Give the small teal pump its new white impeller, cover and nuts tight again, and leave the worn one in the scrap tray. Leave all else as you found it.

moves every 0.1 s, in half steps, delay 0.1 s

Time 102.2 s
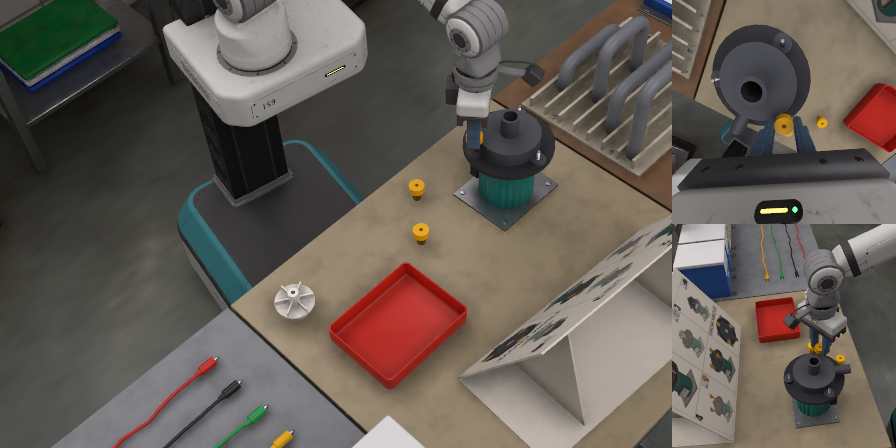C552 R529803530500600500494500400026e467717594

R500500500500374500500
R500500500500376500500
R500500500500376500500
R500500500500374500500
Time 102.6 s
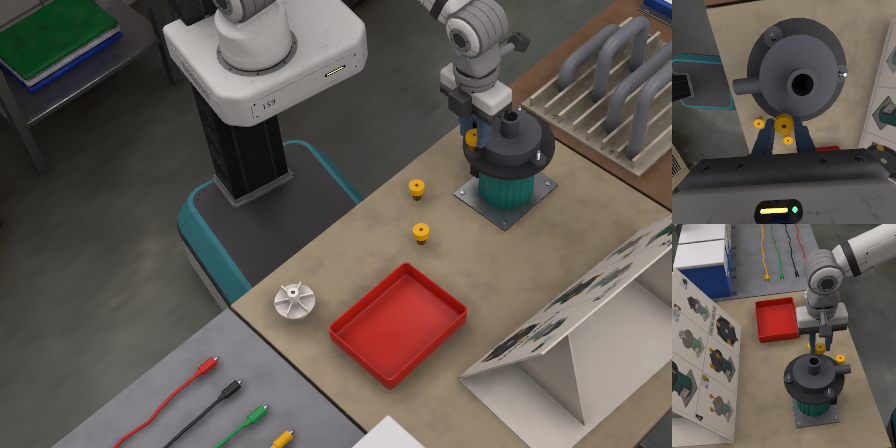C552 R529803530500600500574500433026e467717594

R500500500500374500500
R500500500500374500500
R500500500500382500500
R500500500500424500500
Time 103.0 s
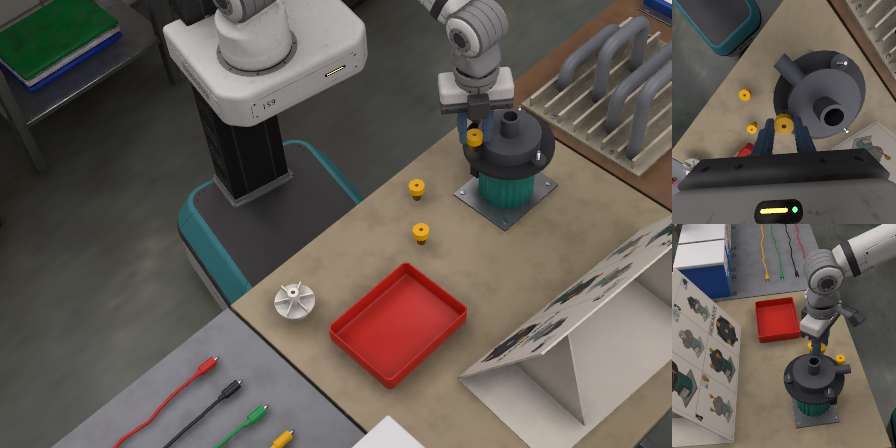C552 R529803530500600500599500516026e467717594

R500500500500470500500
hold
hold
R500500500500516500510
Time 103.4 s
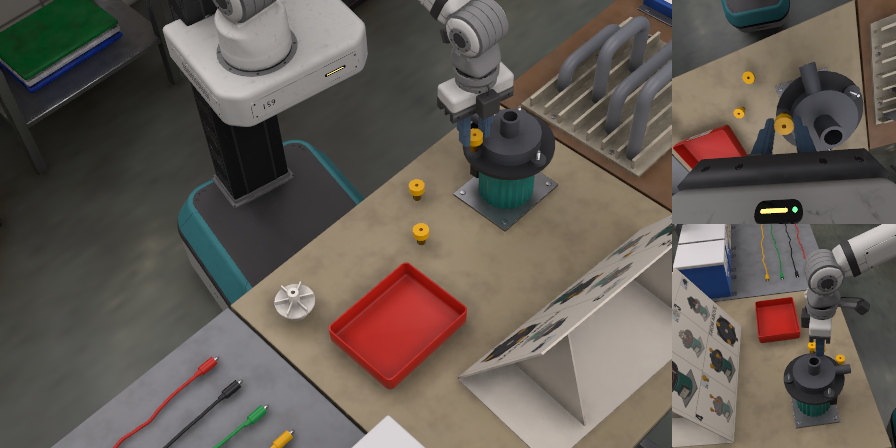C552 R529803530500600500588500548026e467717594

R500500500500538500509
R500500500500574500500
R500500500500604500500
R500500500500620500500
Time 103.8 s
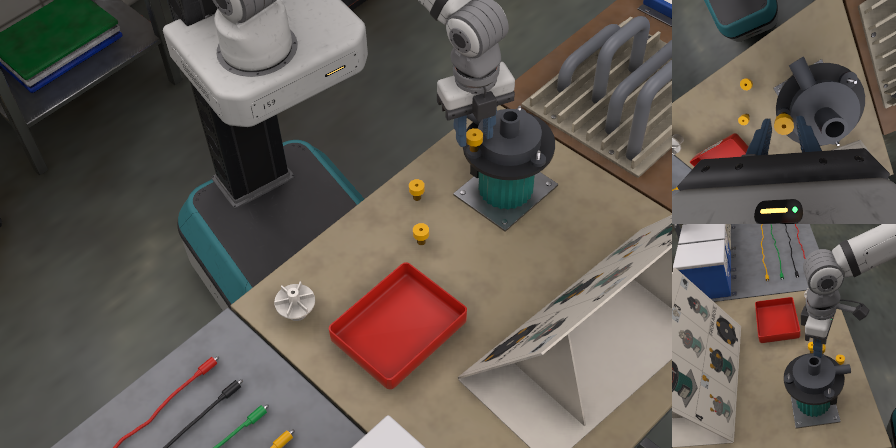C552 R529803530500600500597500523035e467717594

R500500500500624500500
R500500500500626500500
R500500500500626500500
R500500500500626500500
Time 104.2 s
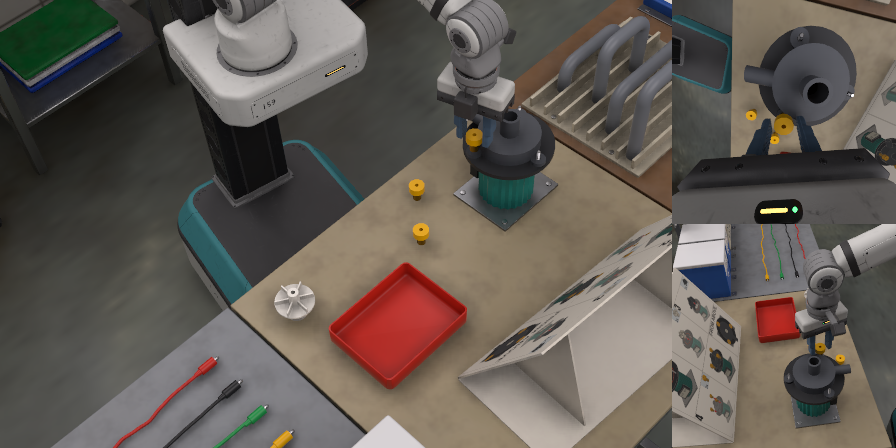C552 R529803530500600500580500440035e467717594

R499500502500626500500
R499498502500624500500
R500498500500624500500
R500500500500626500500
